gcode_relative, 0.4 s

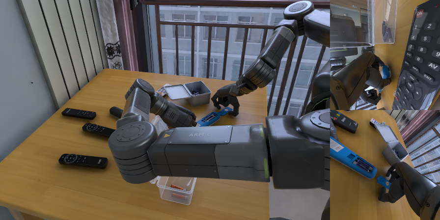R 429 -127 -2, 0 0 -100, 99 -12 0, 21, tips 16 22 107, 17 72 108, 7 43 74, -10 40 66, -22 39 59. L 449 59 12, -8 -64 -76, 99 -12 0, 20, tips 14 -22 124, 14 -70 125, 7 -45 62, -10 -43 56, -22 -42 51. Base. Camera 51 587 573, 57 -59 -58, -74 -67 -5

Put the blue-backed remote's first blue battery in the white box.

T1 G91 G1 X0.3 Y4.7 Z35.9 A1.1 B0.5 C7.2 S38.1
T1 M100 (thumb) -0.9 -13.2 10.0
T1 M100 (index) -1.8 13.2 11.1
T2 G91 G1 X0.0 Y0.0 Z0.0 A0.0 B0.0 C0.0 S5.5
